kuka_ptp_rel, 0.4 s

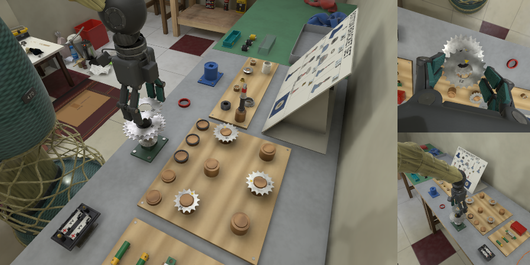R joints 164 -10 7 113 10 -50 23, 635 -99 155, 0 1 -100, 35 94 1, 84. Torso joints 468. Camera 838 -535 546, -10 68 -73, 99 14 -1

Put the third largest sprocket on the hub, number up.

PTP_REL {A1 0.45, A2 -0.20, A3 0.46, A4 1.90, A5 -0.15, A6 1.44, A7 2.06}
GRIP(71.5)
